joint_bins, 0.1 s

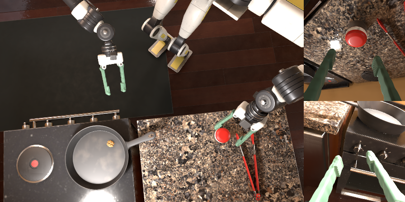R joints 111 20 -112 108 1 -43 -113, 619 96 927, 62 65 -44, 78 -50 37, 55. L joints 146 96 -96 121 -82 -5 115, 486 579 1037, 49 0 -87, 0 100 0, 85. Torso joints 404. Camera 720 393 2043, -14 -12 -98, -63 78 -1

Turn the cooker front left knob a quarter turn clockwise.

118 128 127 120 146 135 124 114 128 128 128 128 128 128 128 176 128
